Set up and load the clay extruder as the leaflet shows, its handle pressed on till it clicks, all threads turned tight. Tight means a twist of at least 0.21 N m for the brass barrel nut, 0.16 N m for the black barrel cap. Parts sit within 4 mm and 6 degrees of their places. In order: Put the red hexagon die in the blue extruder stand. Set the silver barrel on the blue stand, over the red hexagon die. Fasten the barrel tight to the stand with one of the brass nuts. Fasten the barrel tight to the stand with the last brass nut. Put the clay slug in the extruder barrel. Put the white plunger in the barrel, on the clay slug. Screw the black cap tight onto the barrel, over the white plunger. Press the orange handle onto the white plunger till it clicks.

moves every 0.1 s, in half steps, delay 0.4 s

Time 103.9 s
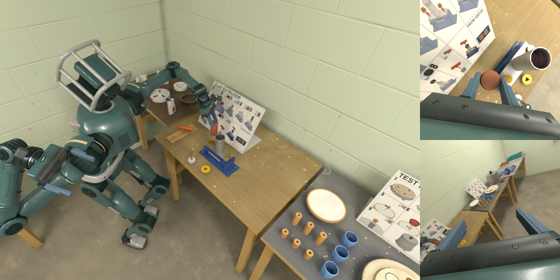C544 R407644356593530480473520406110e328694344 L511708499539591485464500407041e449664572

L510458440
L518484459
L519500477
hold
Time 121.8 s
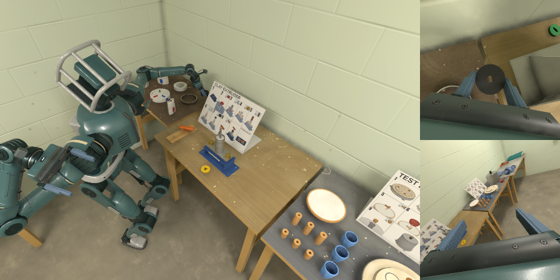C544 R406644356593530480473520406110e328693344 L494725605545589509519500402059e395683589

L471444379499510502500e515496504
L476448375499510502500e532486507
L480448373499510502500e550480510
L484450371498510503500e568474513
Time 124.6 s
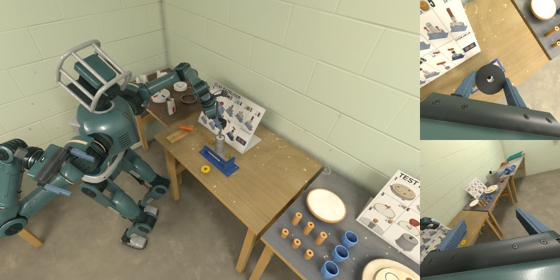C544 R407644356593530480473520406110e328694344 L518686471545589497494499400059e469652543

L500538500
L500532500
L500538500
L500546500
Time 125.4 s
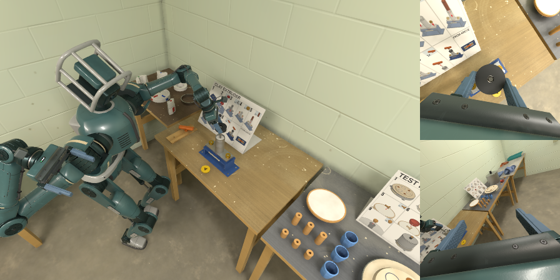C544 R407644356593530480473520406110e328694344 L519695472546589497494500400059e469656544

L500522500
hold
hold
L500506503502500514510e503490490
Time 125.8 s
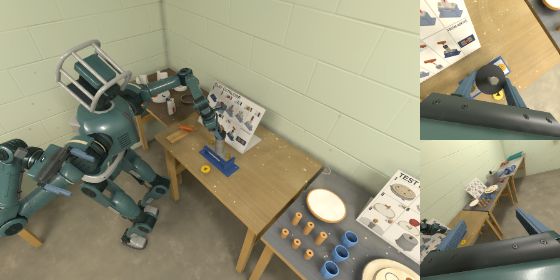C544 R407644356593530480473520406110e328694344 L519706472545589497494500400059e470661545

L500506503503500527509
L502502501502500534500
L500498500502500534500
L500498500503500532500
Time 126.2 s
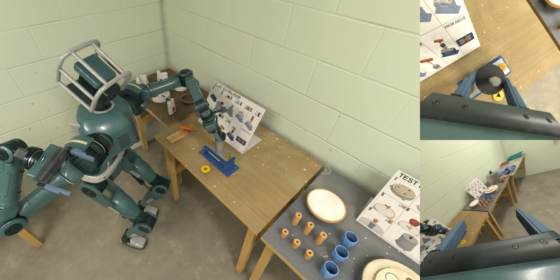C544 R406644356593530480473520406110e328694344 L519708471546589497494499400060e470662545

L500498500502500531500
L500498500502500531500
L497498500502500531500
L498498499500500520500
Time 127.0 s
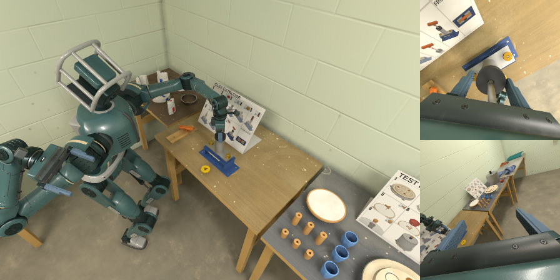C544 R407644356593530480473520406110e328694344 L519709472506600500494500400069e474662534

L500500500500500500500
hold
L500500503500502500500
L500500503500512500495
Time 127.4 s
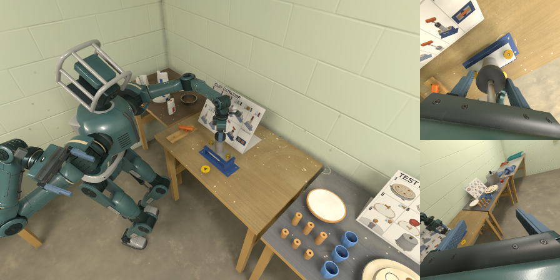C544 R407644356593530480473520406110e328694344 L519708472500600500494500400065e475662533

L500500503500528500500
L500500503501554498500
L500500503501578498500
L500500503501594498500
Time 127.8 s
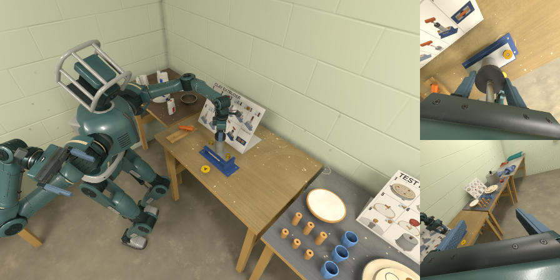C544 R407644356593530480473520406110e328694344 L519709471500600500494500400060e475662533

L502500504501604498500
L502500504501610498500
L502500504501610498500
L502500504501610498500
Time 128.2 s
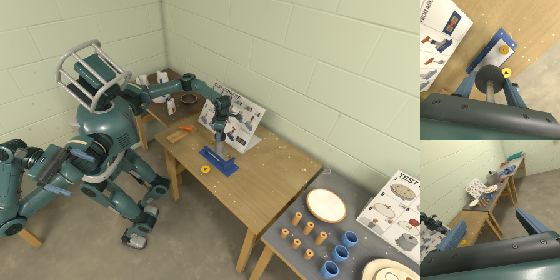C544 R407644356593530480473520406110e328694344 L519709471500600500460500409060e475662533

L502500504501610498500
L502500504500610497500
L502500504500610497500
L502500504500610497500
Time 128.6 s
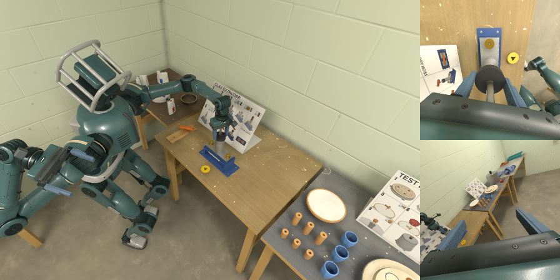C544 R407644356593530480473520406110e328694344 L518709471499600500412499453060e475664532

L502500504501610496500
L502500504500610497500e497498508
L502500504498610496500
L502500504498610496500
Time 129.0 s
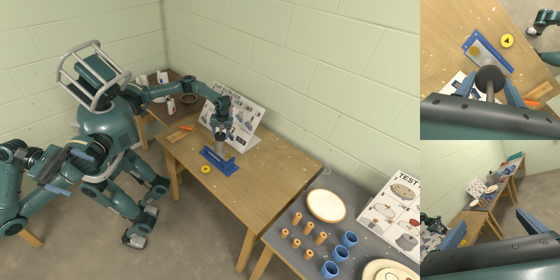C544 R407644356593530480473520406110e328694344 L518709471499600500407499537060e475665532

L502500504500610497500
L502500504498610499500
L502500504498608499500
L502500504498592499500
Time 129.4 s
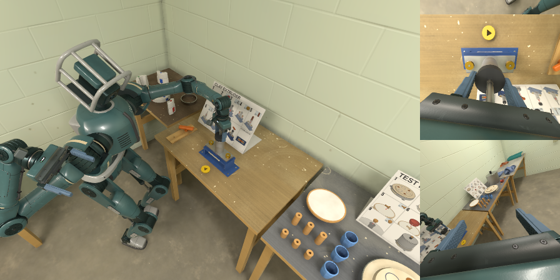C544 R407644356593530480473520406110e328694345 L518709471499600501461499592060e475665532

L502500504498570499500
L502500504498540499500
hold
hold
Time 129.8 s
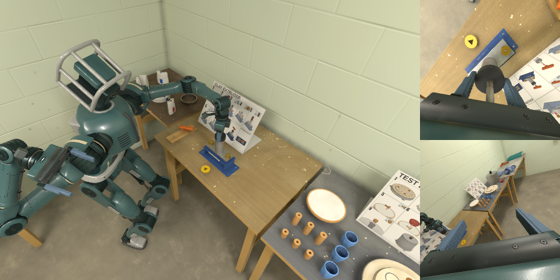C544 R407644356593530480473520406110e328694345 L518709471500600501536499593060e475666532

hold
L502500504500490500511
L502500504499478502500
L500500503499452502500
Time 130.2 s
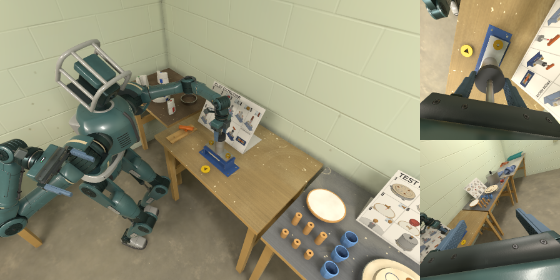C544 R407644356593530480473520406110e328694345 L518709471500600500565500576060e475666532

L500500500500428500500
L500500500500406500500
L500500500500394500500e498494503
L500500500499388502500
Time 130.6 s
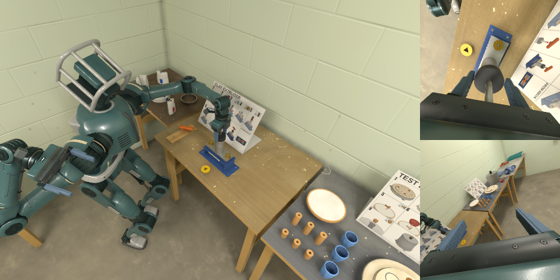C544 R407644356593530480473520406110e328694345 L519709472500600500559500580070e475666533

L500500500499386502500
L501500498500386500500
L500500500500388500500
L498498499500388500500
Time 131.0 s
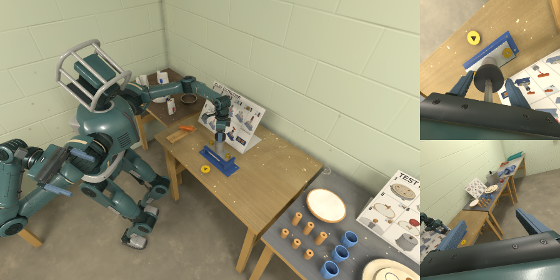C544 R407644356593530480473520406110e328694345 L519709472500600500511500599071e475665533

L500500500500386500500
L500500500500386500500e498488499
L500500500498388499500
L500498500498388499500
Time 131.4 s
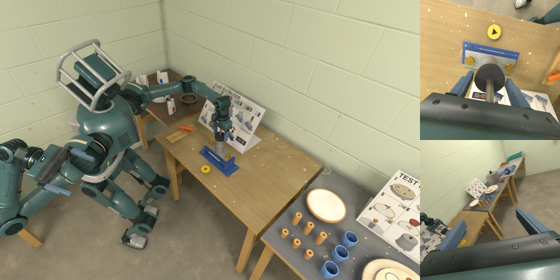C544 R407644356593530480473520406110e328694345 L519709472500600500429500570071e475665533

L500500500499386502500
L500502500499386502500
L500500500499386502500
L500500500500388500500
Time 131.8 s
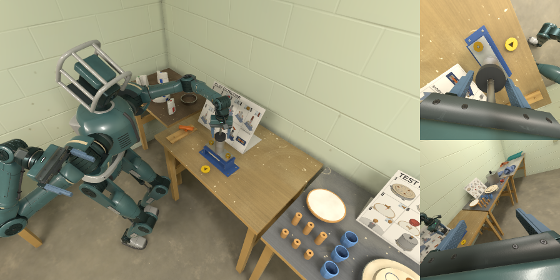C544 R407644356593530480473520406110e328694344 L519709472500600500400500506071e475663533

L500500500500388500500
L500500500500388500500
L500500500499386502500
L500500500499386502500
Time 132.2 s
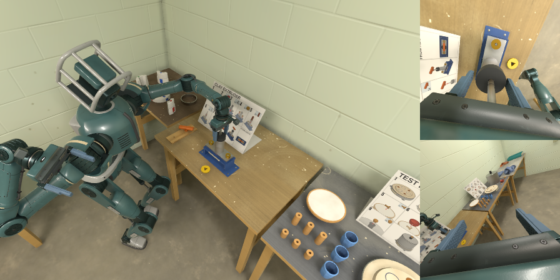C544 R407644356593530480473520406110e328693344 L519709472500600500434500425071e475663533

L500500500499386502500
L500500500500388500500e500486497
L500500500500388500500
L500498500500388500500
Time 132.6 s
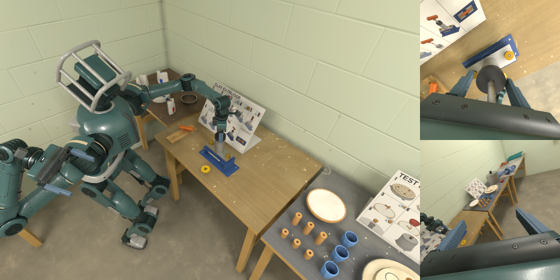C544 R407644356593530480473520406110e328694344 L519709472500600500509500400071e475662533

L500500500499388502500
L500500500499404502500
L500500500499428502486
L500500500500470500500
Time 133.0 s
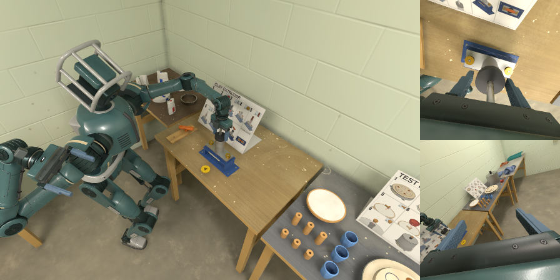C544 R407644356593530480473520406110e328693344 L519709472500600500578500437071e474660533

L500500500500512500500
L503500500501554498500
L502500501501582498495
L500500500501600498500
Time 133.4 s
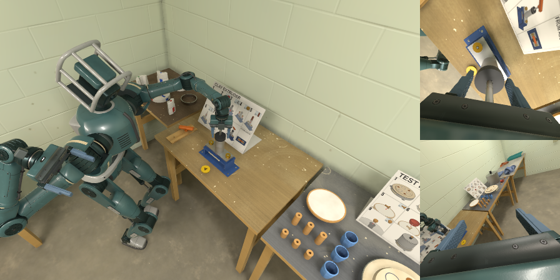C544 R407644356593530480473520406110e328694344 L519709472500600500600500500066e474660533

L500500500501608498500
L500500500501612498500
L500500500501614498500
L499500502500614500500
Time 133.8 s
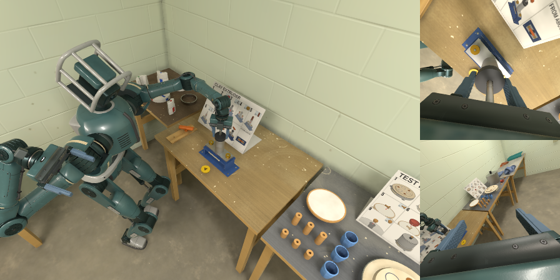C544 R407644356593530480473520406110e328694344 L519709472500600500596500470059e474660533

L499500502500614500500
L498500503500614500500
L498500503500612500500
L498500503500612500500e498500506
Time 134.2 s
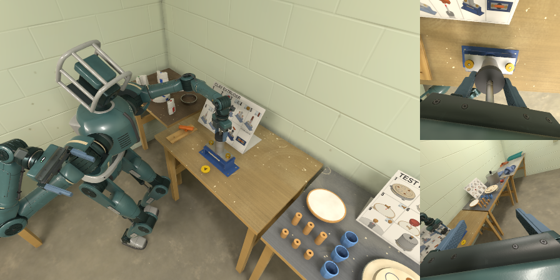C544 R407644356593530480473520406110e328694344 L519709472500600500546500411059e475662532

L499500504500614500500
L498500506500614500500
L498500506501614498500
L500500507501612498500
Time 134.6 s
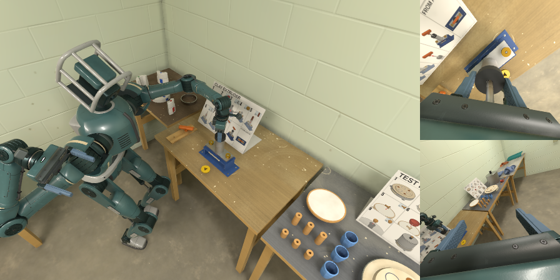C544 R407644356593530480473520406110e328694344 L519709471500600500468500405059e475663532

L500500507501614498500
L500500507501614498500
L501500508501612498500
L502502507501612498500
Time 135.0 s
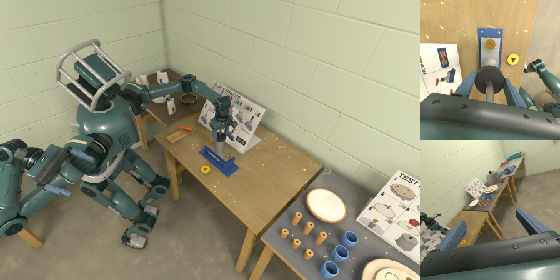C544 R407644356593530480473520406110e328694345 L519709471500600500409500458059e475664532

L502502507501614498500
L504502508500614497500
L505502506500612497500
L505500506500612497500
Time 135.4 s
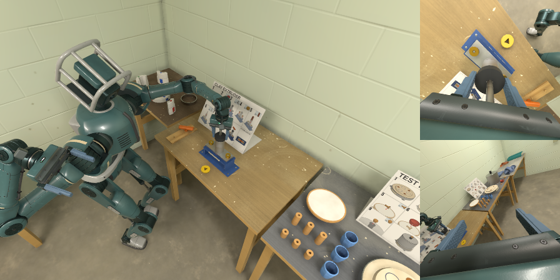C544 R407644356593530480473520406110e328694345 L518709471499600500407499537059e475665532

L505500506500612497500
L505500504500612497500
L505500504498610496500e498496506
L505500504498594496500
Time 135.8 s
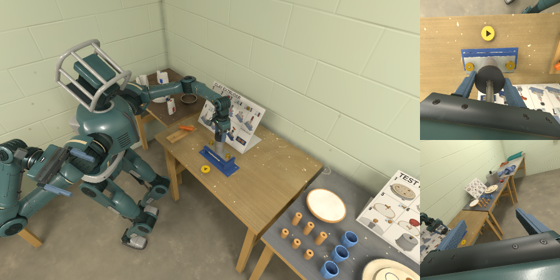C544 R406644356593530480473520406110e328694345 L518709471499600500464499593059e475666532

L505500504498572499500
L503500502500540500500
hold
L504500501
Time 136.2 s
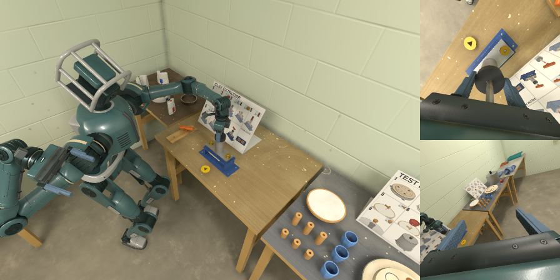C544 R406644356593530480473520406110e328694345 L518709472499600501541500591059e475666532

hold
hold
L504500501498490499511
L504500501498476499500
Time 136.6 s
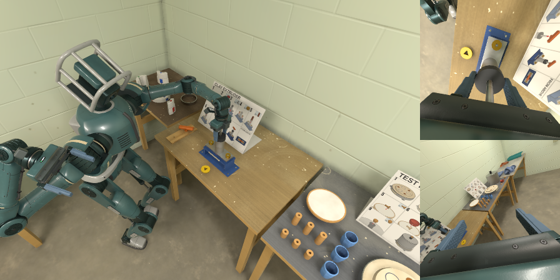C544 R406644356593530480473520406110e328694344 L518710472500600500570500572059e475666533

L502500501500450500500
L500500500500426500500
L500500500499404502500
L500500500499392502500
L500500500499386502500
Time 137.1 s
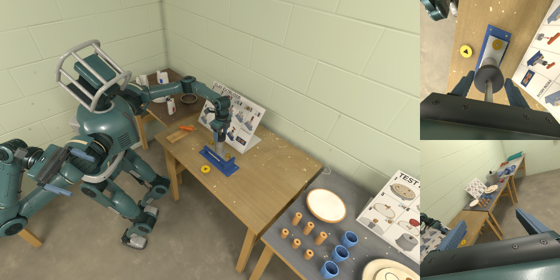C544 R407644356593530480473520406110e328694344 L519710472500600500564500577070e475666533

L498500499500386500500
L500500500500386500500
L500500500500386500500e498494503
L500500500499384502500
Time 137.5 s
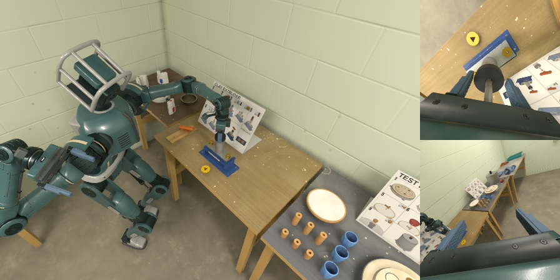C544 R407644356593530480473520406110e328694344 L519710472500600500506500600070e475666533

L500500500499384502500
L500500500500386500500
L500500500500386500500
L500500500500384500500
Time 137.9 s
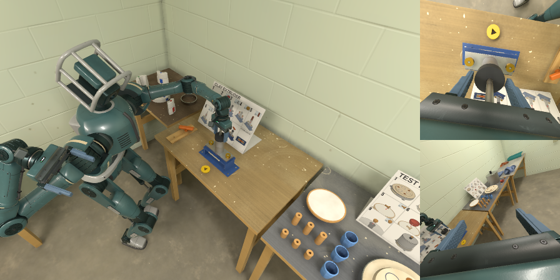C544 R407644356593530480473520406110e328694344 L519710472500600500431500573070e475665533

L500500500499384502500e498492503
L500500500499384502500
L500500500500386500500
L500500500500386500500
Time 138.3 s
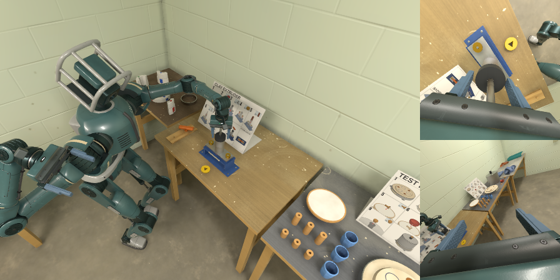C544 R407644356593530480473520406110e328694344 L519710472500600500400500510070e475665533

L500500500500388500500
L500500500499402502500
L500500500499426502484
L500500500500470500500
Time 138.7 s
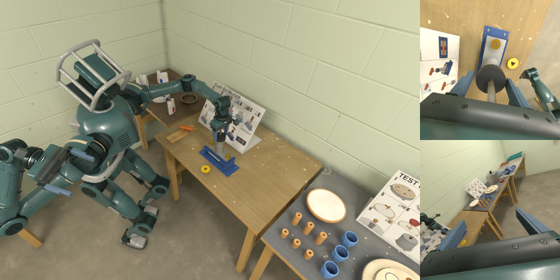C544 R407644356593530480473520406110e328694345 L519710472500600500433500426070e475663533

L500500500501514498500
L500500503501554498500
L500500503500580500500
L500500503503596500500
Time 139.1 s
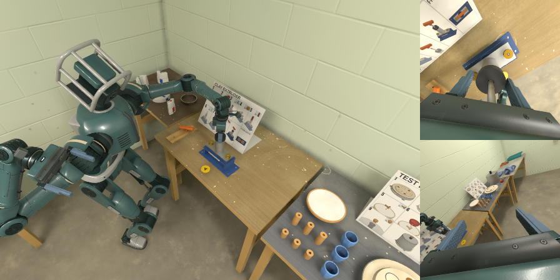C544 R407644356593530480473520406110e328694345 L519710472500600500495500400070e475663533

L499500504501604498493
L499500504501606498504
L501500506501606498500e500496500
L501500506503606500500
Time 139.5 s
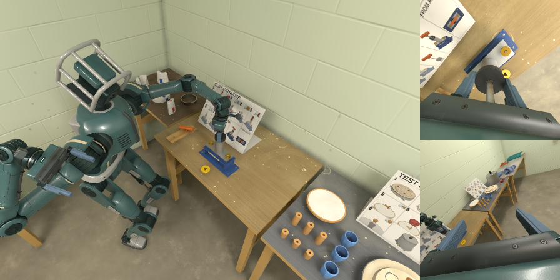C544 R407644356593530480473520406110e328694345 L519710471500600499466499406059e475664533

L501500506502606497500
L501500506502608497500
L501500506502608497500
L501500506502606497500
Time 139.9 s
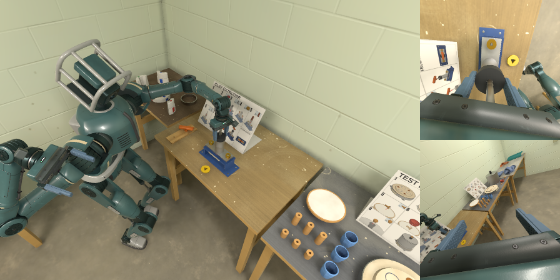C544 R407644356593530480473520406110e328694345 L518710471500600499412499453059e475664533

L502500504501606496500
L502500504501606496500
L502500504500606497500
L502500504500606497500
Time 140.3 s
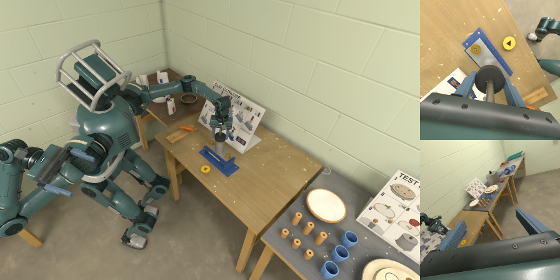C544 R407644356593530480473520406110e328694344 L518710471499600499403499526059e475665533

L502500504500606497500
L502500504500596497500
L502500504500584497500
L502500504498566499500
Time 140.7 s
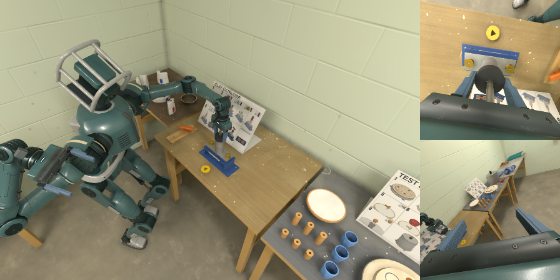C544 R407644356593530480473520406110e328694344 L518710471499600500447499585059e475666532

L502500504498550499500
L500500503500530500500
hold
hold
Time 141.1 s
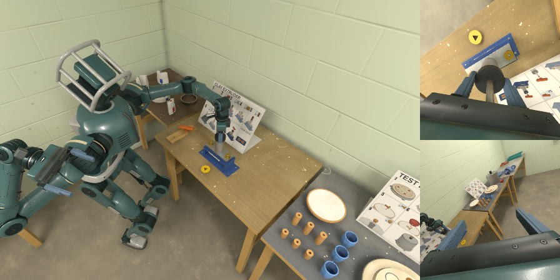C544 R407644356593530480473520406110e328694344 L518710471500600501504499600059e475666532

hold
L496500505502508501521
hold
hold
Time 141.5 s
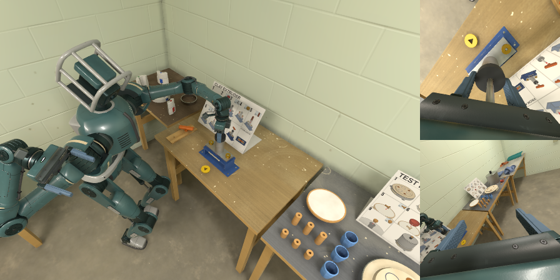C544 R407644356593530480473520406110e328694344 L519710471501600500530500595060e475666532

L500500500500502500500
hold
hold
hold
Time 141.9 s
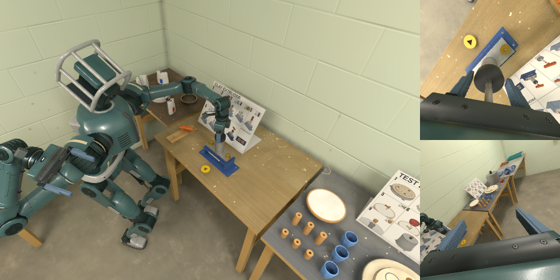C544 R407644356593530480473520406110e328694344 L519710472500600500532500595075e475666533

hold
L500484500
L497468500
L483462502
L467468508500500503500
L450486527500498503500e485490544
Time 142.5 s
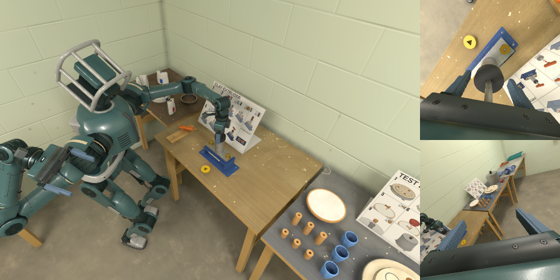C544 R407644356593530480473520406110e328694344 L519710472500600500533500595080e475666533

L437504548500496503500
L426522570501496506500
L420534580501496508475
L421542586501494508500
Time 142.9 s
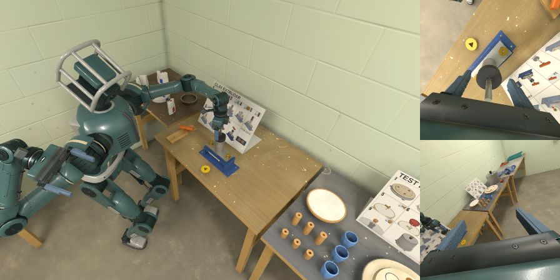C544 R407644356593530480473520406110e328694344 L516704472500600500533500595080e475664534

L424548588503494510500
L428550591503494510500
L429554592503494510500
L432554592503494510500
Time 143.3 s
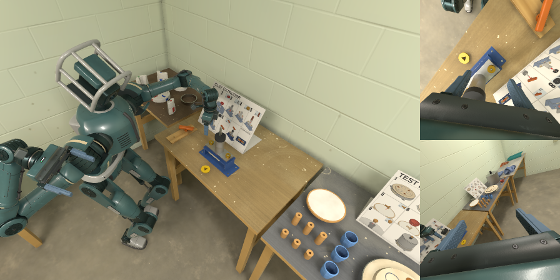C544 R407644356593530480473520406110e328694344 L503706483497600501530500595080e468666551

L436556592503494510500
L442558591503494510500
L446558587502494507500
L457554575502496504500
